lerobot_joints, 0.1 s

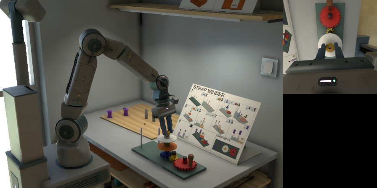R joints 50 11 29 121 -26 46 81, 424 -214 145, 2 -25 -97, -100 -9 0, 27. Torso joints 485. Base. Camera -576 -1308 793, 59 75 -30, 79 -62 -1
{"j1.pos": 49.6, "j2.pos": 11.3, "j3.pos": 28.7, "j4.pos": 121.0, "j5.pos": -26.3, "j6.pos": 45.6, "j7.pos": 81.4, "grip.pos": 25, "t1.pos": 485.1, "forward.pos": 0.0, "left.pos": 0.0, "turn_left.pos": 0.0}

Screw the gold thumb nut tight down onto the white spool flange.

{"j1.pos": 44.0, "j2.pos": 14.5, "j3.pos": 24.3, "j4.pos": 116.2, "j5.pos": -25.0, "j6.pos": 54.7, "j7.pos": 110.9, "grip.pos": 20, "t1.pos": 486.2, "forward.pos": 0.0, "left.pos": 0.0, "turn_left.pos": 0.0}
